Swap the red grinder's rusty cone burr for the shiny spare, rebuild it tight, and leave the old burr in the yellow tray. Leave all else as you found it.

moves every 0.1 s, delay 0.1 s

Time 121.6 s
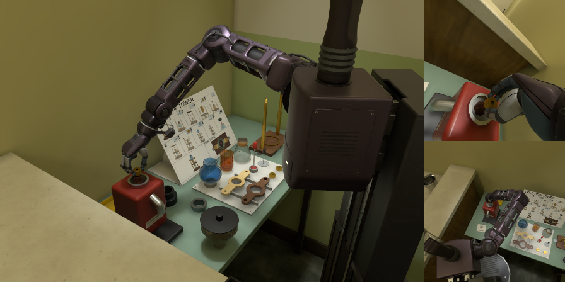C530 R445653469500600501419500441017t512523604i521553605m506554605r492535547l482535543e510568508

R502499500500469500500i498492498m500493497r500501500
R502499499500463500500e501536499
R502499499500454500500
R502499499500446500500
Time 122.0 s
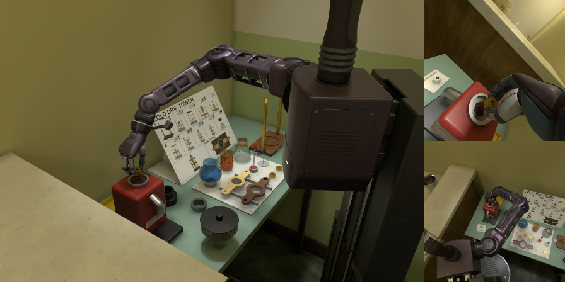C530 R445653469501600500453501412017t513523604i520554606m505554605r492536547l482535542e512582510

R502499499500443501500e465513465
R502499499500449501500
R502499499500464500500e474501469
R503499498500475500500e478492475
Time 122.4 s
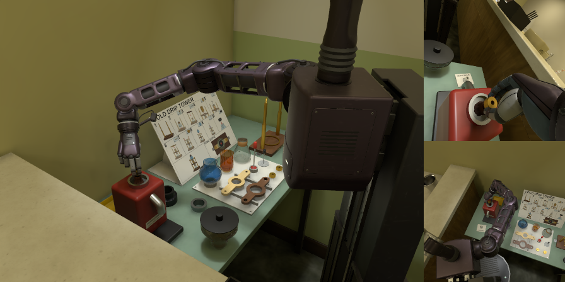C530 R445653469500600500522500402018t514523604i520554606m505553605r492536547l482535542e501589499

R503500498501481500500e480479475
R502499500501485500500e481477474
hold
Rt501515496m500495498
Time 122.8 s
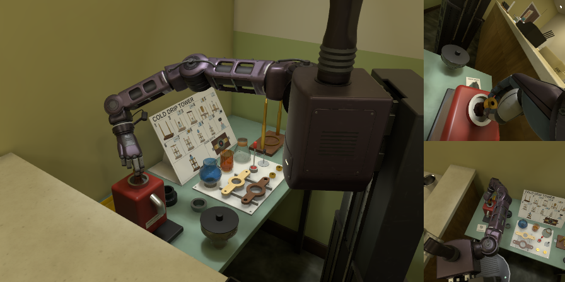C530 R445653468500600500545500411018t513522604i520553605m505553605r492536547l482535542e493584489

hold
hold
R501499500t501513497i499493498
R501499500501501500500t501505499i499497499m500498499
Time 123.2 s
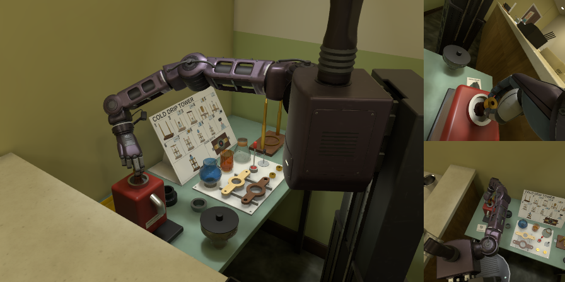C530 R446653468500600500545500411018t513523604i520553606m505553605r492536547l482535542e492583488

Rt500499500i500501500m500501500
R502499500500504500500t500497500i500502500m500502500e505502507
R502499500500516500500t500495500i500504500m500504500e512502520
R502500499500530500500t500495500i500507500m500506500r500500502l500499503e522501533
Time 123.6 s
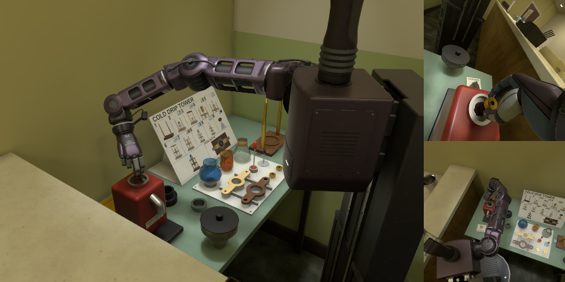C530 R446653469500600500541500409022t513521604i520555606m505556605r492536547l482535542e493583488

R501500499500543500500t500498500i500505500r500499503e533503542
R501499499500552501500r500497504l500499505
R500498499500556501500r500499505l500499503
R501498498500555501500r500500503
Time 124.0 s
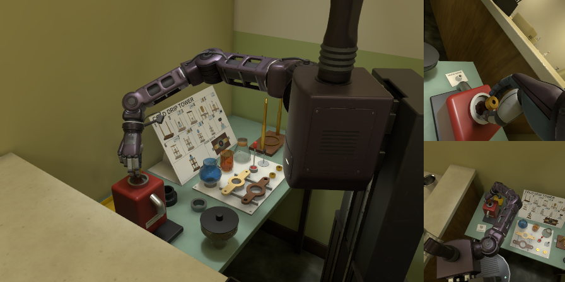C530 R446653469500600501482501402031t512518604i520561606m505561605r492534551l482533547e504583503

R501498497499542500500m500499500r500501503l500500501
R501498498499528500500r500500502l501500501
R500499499500520500500l501500501
R500500499500517500500l500500501
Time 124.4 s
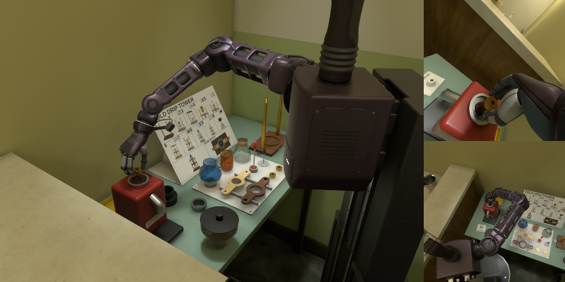C530 R446653469500600500435500424030t513518604i520561606m505560605r492534555l482533548e511576510

R501500498500517500500r500500501l500500501
R501500499501517500500l500500501e492474489
R501499499501517500500e494480491
R502499498500516500500e499494498
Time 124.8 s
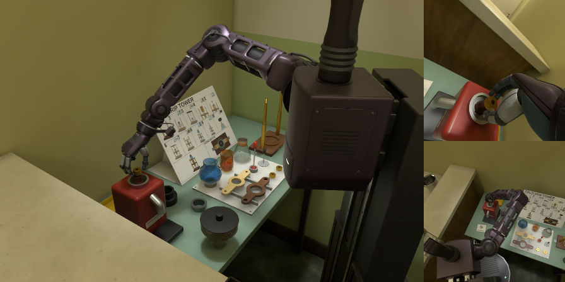C530 R446653469500600501419501441030t513518604i520561606m505560605r492534556l482533550e509568507

R502499498499516500500
R501499499500516500500
R500500500500516500500
R500500499500516500500
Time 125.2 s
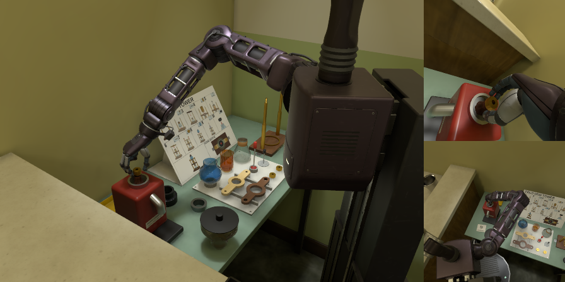C530 R446653469501600500409501460030t513518604i520561606m505560605r492534556l482533550e511568508

R500499499500516500500
R500499499500518500500e506518506
R501500499501530500500
R501500500501545500500
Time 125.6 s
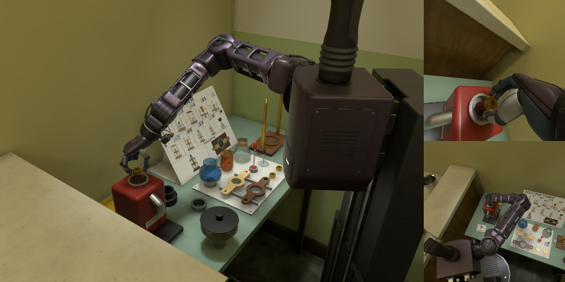C530 R446653469501600500402501483030t513518604i520561606m505560605r492534556l482533550e513575511

R500499498500555501500
R500499498500557501500e473506476
R501500498500557500500e464491465
R500500498501558499500
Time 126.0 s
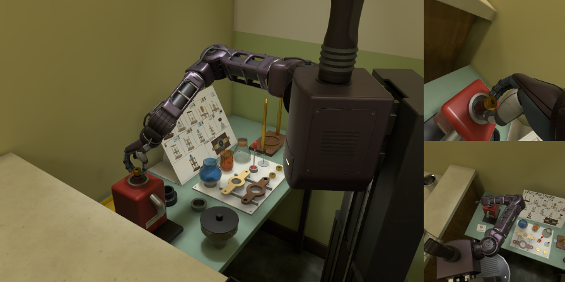C530 R446653469500600499415501553030t513518604i520561606m505560605r492534556l482533550e507581506

R500499499501558499500
R502500499501558499500e463468441
R500497500502558500500e469467439
R500497499501558500500e477480444
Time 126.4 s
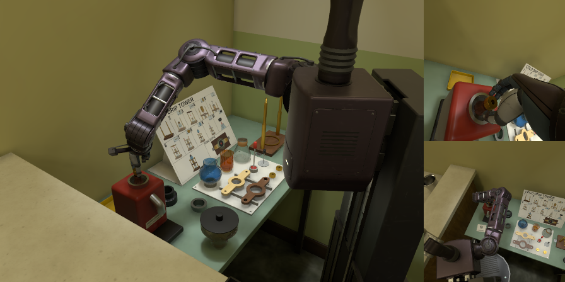C530 R446654469500600499477501597030t513518604i520561606m505560605r492534556l482533550e493573488

R500498499500551500500e484492455
R500498499500540500500e490497466
R501498499500523500500
hold
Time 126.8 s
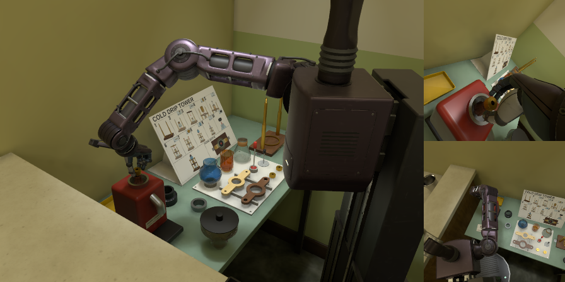C530 R446653469500600499540501591030t513518604i520561606m505560605r492534556l482533550e485568470

R501499500500502500500
hold
hold
R501499498501499500500t500504500i500493499m500495500
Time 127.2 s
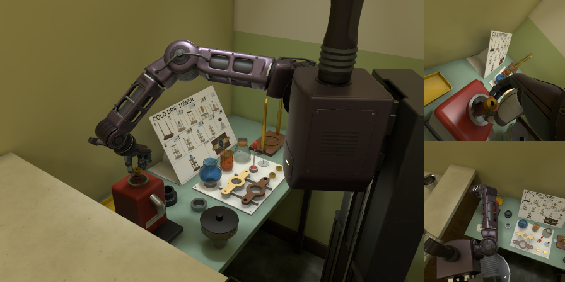C530 R446653469500600499544501590030t513518604i520561606m505560605r492534556l482533550e485569469

R501499498
R501499499500498500500t500504500i500494500m500495500
R501499499500498500500t500504500i500496500m500495500
R501499499500498500500t500499500i499501500m500495500
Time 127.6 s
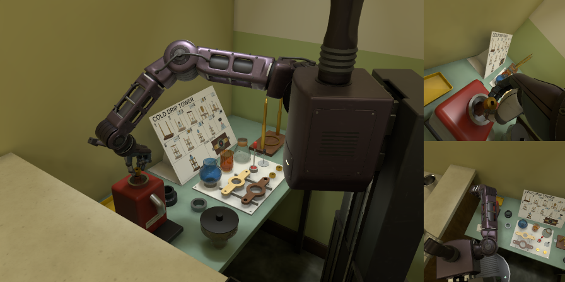C530 R446653469500600500543500591021t513521604i520555605m505555605r492534556l482533550e485569468

R501499499500496500500t500501500i499498500m500499500e500495497
R501500499500486500500t501507498i499496499m500498498r500500499e502491501
R500499498500472500500t501513497i499493498m500496497r500500497l501500498
R501499499500458500500t501511497
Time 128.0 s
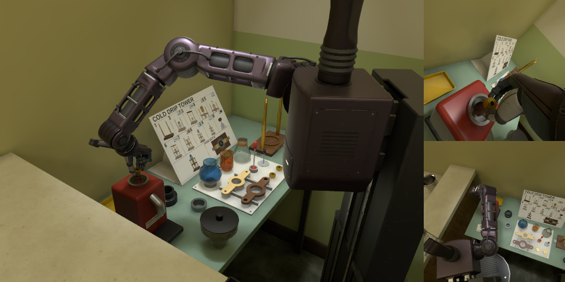C530 R446653469500600500531500595020t513522604i520554606m505554605r492534555l482533550e485567468

R501499499500448500500t500510498e511486527
R501499499500443500500t500512497i499493498m499495499r500500498l500500498e516497543
R501499498499442500500t500513497i499492498r500500498e523510557
R502499498499442501500t500514496i499491497m500494498r500500498l500500498e529519561
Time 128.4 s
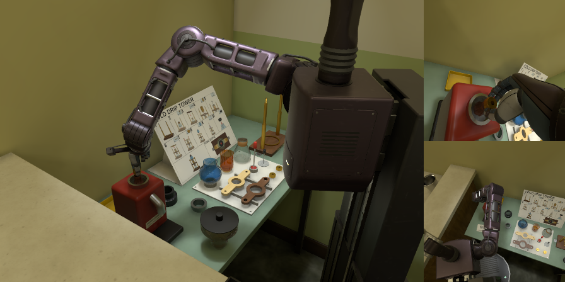C530 R446653469501600500461500592018t513523604i520554605m505553605r492534552l482533547e489562478

R502500498499443501500r500500498l500501498e537526563
R501499498499443501500i499490497m500493497r500500498e541530557
R501499499500443500500r500500498l500501498e542531549
R502499499500443501500e537522536
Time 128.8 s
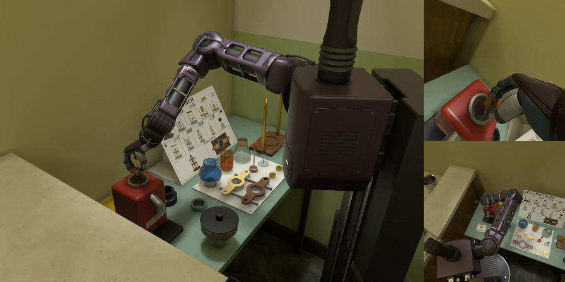C530 R446653469501600499407501538017t513524604i520554605m505554605r492534550l482534545e503571501

R502500499500445501500
R502499499499457501500r500501499l500501499
R501499499499470500500
R501500499499478499500
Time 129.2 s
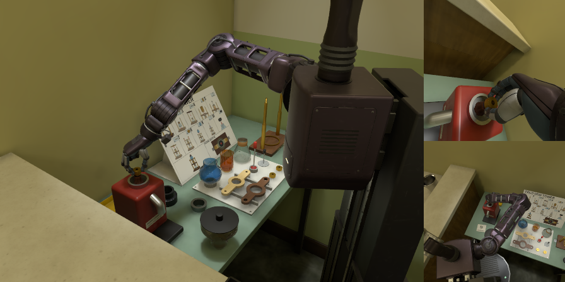C530 R446653469500600500404500472017t513524604i521554605m505554605r492534548l482535543e513574511

R502499499500480499500
R501499500500481500500r499501499e492485491
R501499500501481501500
R501499499500476500500
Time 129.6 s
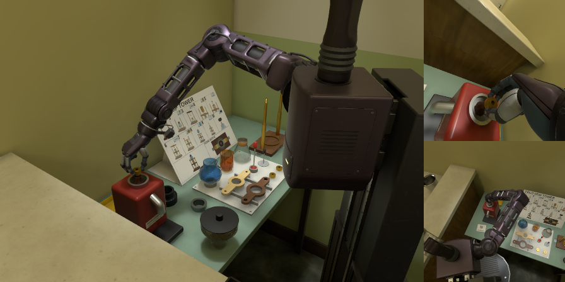C530 R445653469500600500415500447017t513523604i521553605m505553605r492535547l482535543e510567508

R501499499500471500500
R502499500499468500500
R502499500500463500500e498534497
R502499499501453500500
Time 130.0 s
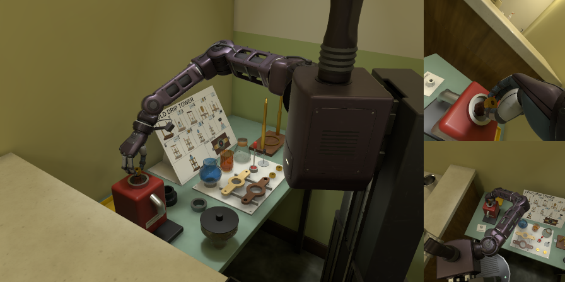C530 R445653469500600500442500419017t513523604i521553605m505553605r491535547l482535543e513579511

R502499499500445500500
R501499499500442501500
R501499499499450501500e468508463
R502499499500465500500e475499470
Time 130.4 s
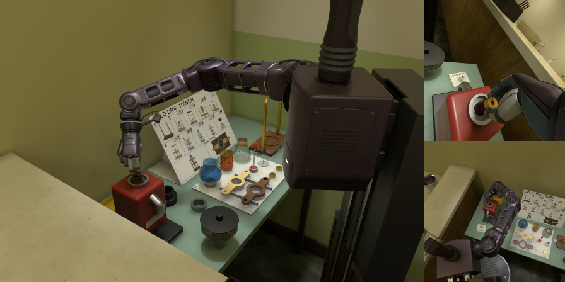C530 R445653469500600500510500401017t513523604i521553605m505553605r491535547l482535543e504589502

R502499498501477500500e479488476
R503500498501482500500e480479476
R501499500501486500500e483478475
Ri498493498m501495498r500501500
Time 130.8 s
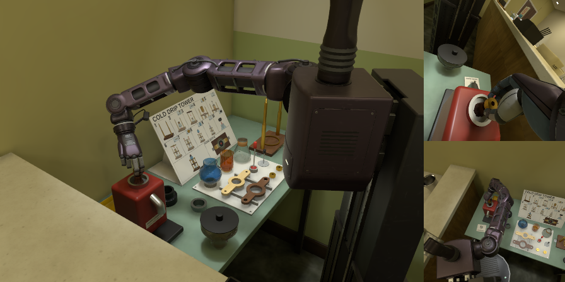C530 R446653468500600499542499409017t513522604i520552605m505552605r491535547l482535543e495586492

hold
R501499500
hold
Rt500511497i499493498m500495498
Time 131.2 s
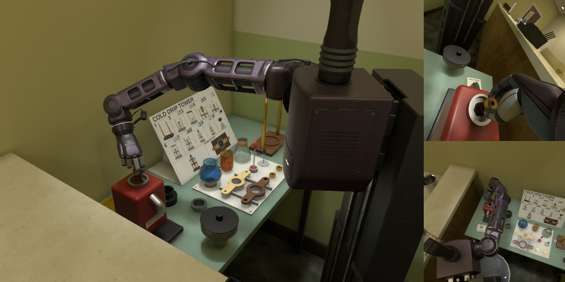C530 R446653469500600500545500411018t513523604i520553605m506553605r491536547l482535543e492583487

Rt500504499i499497499m500498499
R501499500500501501500t500499500i500501500m500501500
Rt500497500i500503500m500503500
R501499499500503500500t500495500i500505500m500504500
R501500499500514499500m500503500e510503515
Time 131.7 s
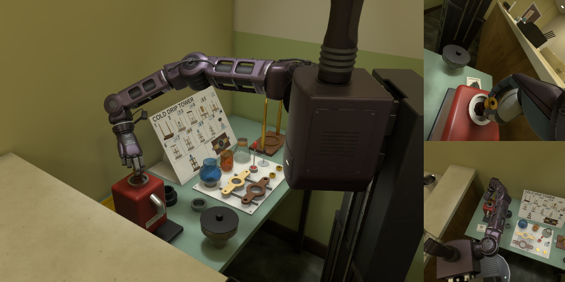C530 R446653469500600500544500410023t513521604i520556606m506556605r491536547l482535543e493582488

R501500499500528500500t500498500e522503532
R502500500500542500500i500503500m500502500r500498502l500498502e533505544
R502498499500551500500m500502500r500499502l500499502
R501498499500557500500r500499505l500498505
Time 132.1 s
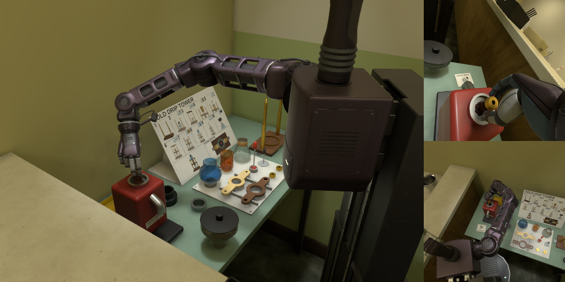C530 R446653469501600500504500400029t513518604i520560606m506559605r491535548l482534544e500583498

R501498498500556501500l501499503
R501499497500544501500
R501498497499528501500r500500502l501500501
R500499499500520500500l500500501
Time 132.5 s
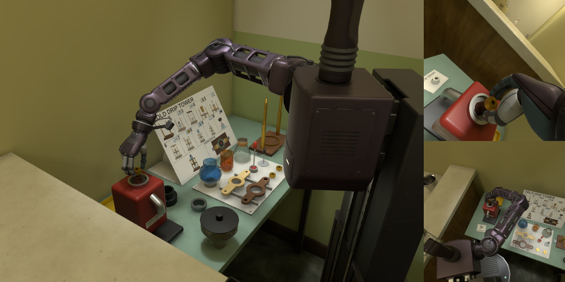C530 R446653469500600501441501419030t513518604i520561606m506560605r491535553l482533547e511577509

R500500499500517500500r500500502l500500501
R501500499500517500500l500500501
R501500499500517500500l500500501e491477489
R501499499500517499500r500499501l500500501e494480491
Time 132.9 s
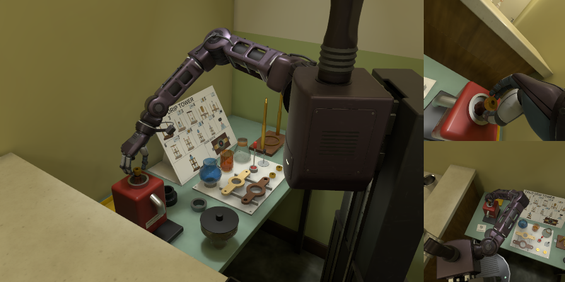C530 R446653469500600500423500436030t513518604i520561606m506560605r491535555l482533549e510570508

R502499498500516499500e499490497
R502499498500516500500e505503505
R501499499500516500500
R500500500500516500500
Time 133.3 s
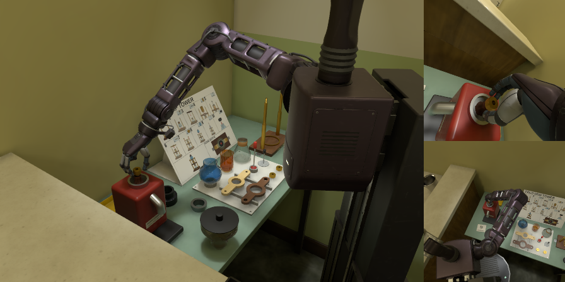C530 R446653468501600500411501454030t513518604i520561606m506560605r491534555l482533550e509566507

R500499500500516500500
R500499499500516501500
R500499498500517501500
R501500499501529500500
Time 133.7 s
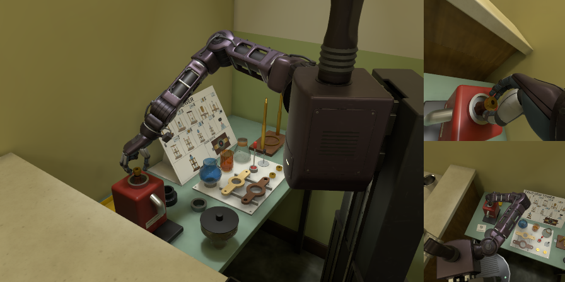C530 R446653469500600500403500474030t513518604i520561606m506560605r491534555l482533550e512572510

R501500499501544500500
R500499499500554500500
R500499498500557500500e474506477
R500500498500558500500e466496467
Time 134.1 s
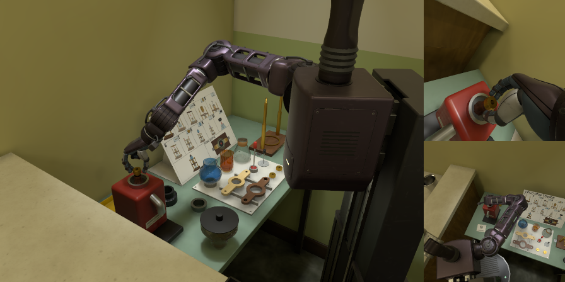C530 R446653469501600499406501533030t513518604i520561606m506560605r491534555l482533550e510579508

R501500498501559500500
R501500499501558500500
R502500500501558499500e464469443
R500498500501558500500e469466440
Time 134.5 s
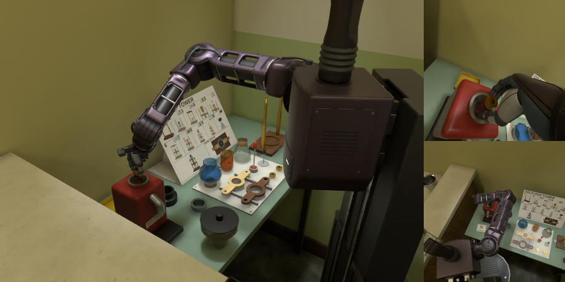C530 R446653469500600499457501590030t513518604i520561606m506560605r491534555l482533550e497577495

R500498499501559500500e477480444
R500498499500551500500e484491455
R500497499500541500500e489497465
R500498499500526500500e494499477
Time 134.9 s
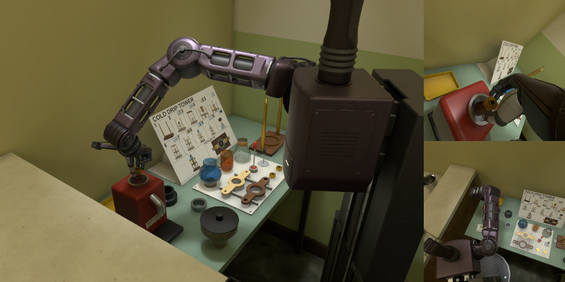C530 R446653469500600500529501596030t513518604i520561606m506560605r491534555l482533550e486568473

hold
R501499499
hold
hold
Rt500504500i500494500m500495500
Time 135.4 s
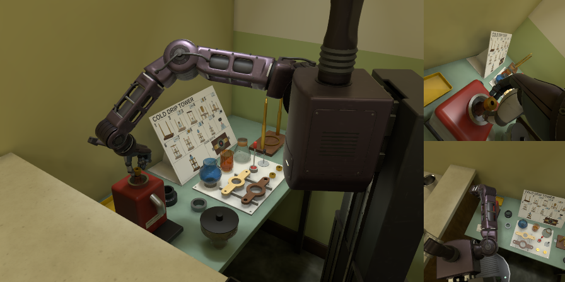C530 R446653469500600500544500590030t513518604i520561606m506560605r491534555l482533550e485568468

R501499499500499500500
R501499499500498500500i500494500m500495500
Rt500503501i500494500m500495500
R501499499500498500500t500503500i500494500m500495500
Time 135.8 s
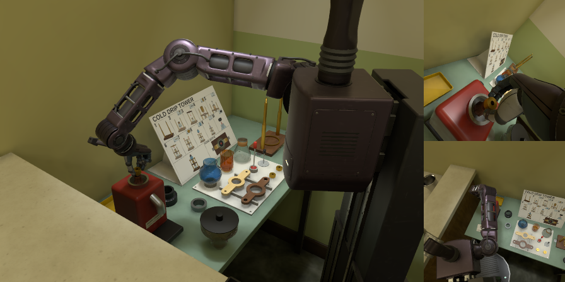C530 R446653469500600500542500591021t513521604i520555606m506555605r491534555l482533550e485568468

R501499499500496500500t500502499i499498499m500499499
R501500499500485500500t500508498i499496498m499497498r500500499l501500499
R501500499500472500500t501513496i498494497m499495497r500500497l501500498
R501499499500458500500t501514496i499492498m500494498
